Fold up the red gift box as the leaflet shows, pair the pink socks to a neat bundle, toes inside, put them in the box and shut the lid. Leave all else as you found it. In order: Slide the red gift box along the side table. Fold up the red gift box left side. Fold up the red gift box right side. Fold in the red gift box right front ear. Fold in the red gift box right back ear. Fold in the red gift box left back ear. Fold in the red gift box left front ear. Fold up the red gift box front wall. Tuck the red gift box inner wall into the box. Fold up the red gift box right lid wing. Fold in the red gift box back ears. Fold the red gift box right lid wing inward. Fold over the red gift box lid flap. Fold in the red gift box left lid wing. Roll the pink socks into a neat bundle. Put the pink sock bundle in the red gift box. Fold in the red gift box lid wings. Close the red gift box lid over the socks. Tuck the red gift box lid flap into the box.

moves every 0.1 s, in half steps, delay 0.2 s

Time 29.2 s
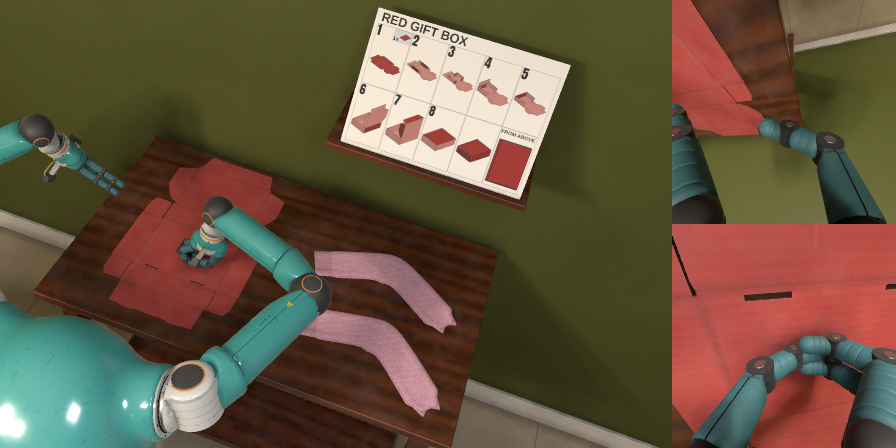C548 R465863527484599506407483532000t500530626i512521621m488521621e528808472 L394830567532588534418507557070t500485629i512398630m488398630e313802512

Rt500439530i500496486m500496486 L522538482466490500500e526500518
Rt500438530i500499487m500499487 L519532485470490501500e528500519
Rt500433530i500496486m500496486 L517526484475490501500e524498516
Rt500433531 L513522485479492502500e519502512
Rt500437530i500499487m500499487 L510516488483492501500e514500508
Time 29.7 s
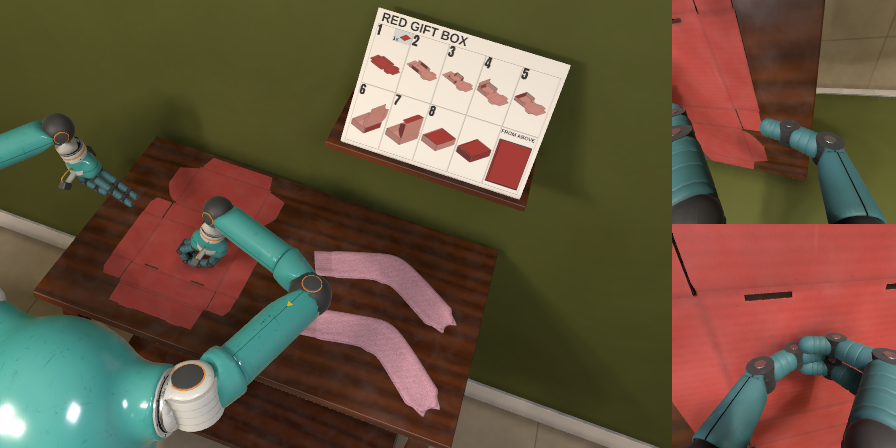C548 R465863527484599506407483532000t500530626i512521621m488521621e528808472 L401843561530595504412525541070t500485629i512398630m488398630e322803518

Rt500437530 L509514490485494502500e514500508
Rt500453524i500496486m500496486 L508510494487496502500e511496505
Rt500466519i500499487m500499487 L506508495491496502500
Rt500470518i500496486m500496486 L503504497496498501500
R500502500500500500500t500469520
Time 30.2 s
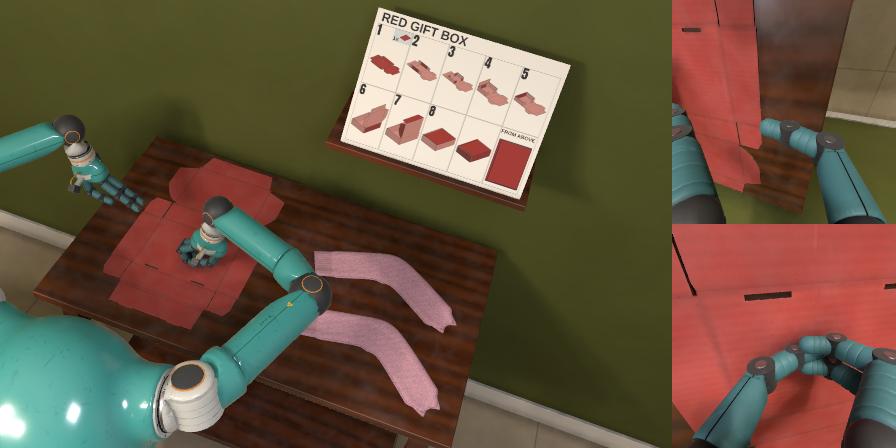C548 R465863527484598506407483532000t500530628i512521621m488521621e528808472 L403846558528596492410529533070t500485629i512398630m488398630e325802520

Rt500465523
Rt500461525
Rt500457527
Rt500453528
R501504498t500449529
R501508498t500445530
R502510499t500441531
R502512499t500440531
Rt500439531
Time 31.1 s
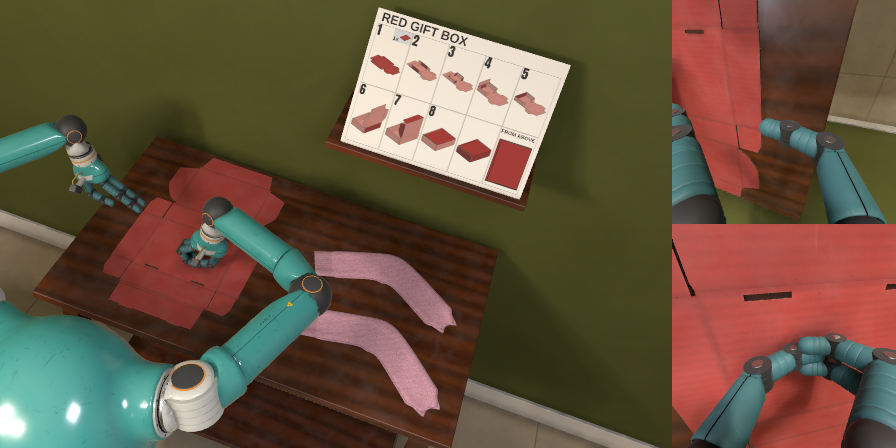C548 R465863527483598506407482532000t500529625i512520620m488520620e528808472 L403847557528596491410529531070t500485629i512398630m488398630e326802520

hold
R501514498i500500488m500500488
Ri500497487m500497487
R500514500
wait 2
L506516500499498502500
L513530500501500504500
L520548498502500509500
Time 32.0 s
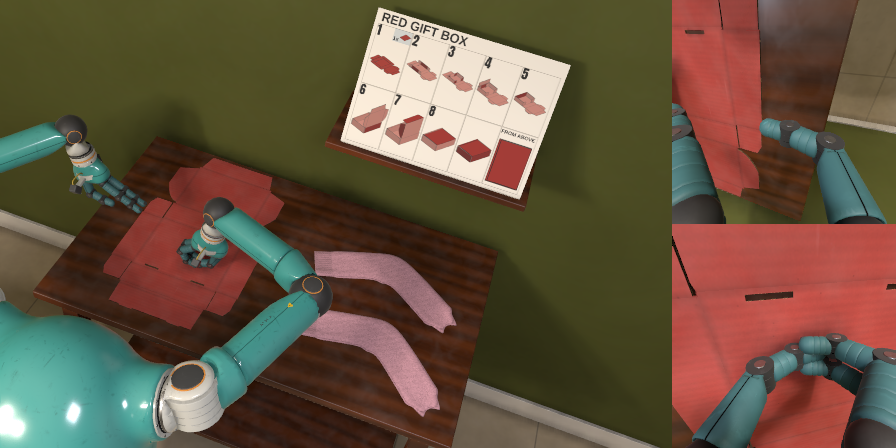C548 R465863527483598506407482532000t500530626i512521621m488521621e528808471 L404847557528596491409529531070t500485629i512398630m488398630e326802520

Rt500439529 L524556497503500511500
L521552498502500509500
L515538498502500507500
L506520500
R500514500
